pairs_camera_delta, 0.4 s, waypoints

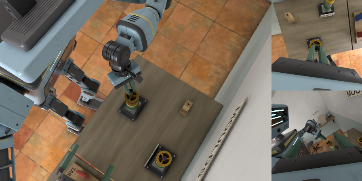R -122 195 808, 45 -82 34, 79 55 27, 110. L -21 -4 1087, 20 56 80, -84 52 -15, 14. Camera 1268, -1 -32 -95

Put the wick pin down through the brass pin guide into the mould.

R: position x=+0 y=+0 z=+0 rotation rx=-0.1 ry=-0.1 rz=+0.2 | L: position x=-1 y=+12 z=+39 rotation rx=+0.5 ry=-0.5 rz=+0.2 grip=-13
